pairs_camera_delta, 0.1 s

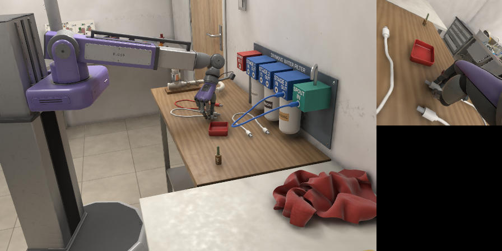R 91 -44 1516, 11 92 38, -56 38 -74, 9, tips 16 37 121, 23 61 123, 6 60 123, -8 28 68, -17 30 59. Base. Camera 1415, -6 -91 -41

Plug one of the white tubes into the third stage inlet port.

position x=+7 y=-29 z=-17 rotation rx=+0.0 ry=+0.0 rz=-0.1 grip=-9 thumb thumb_x=+2 thumb_y=+20 thumb_z=-8 index index_x=-2 index_y=-10 index_z=-3 middle middle_x=+0 middle_y=-11 middle_z=-4 ring ring_x=+0 ring_y=+0 ring_z=-3 little little_x=+0 little_y=+1 little_z=-1 | base forward=+0 left=+0 turn_left=+0.0
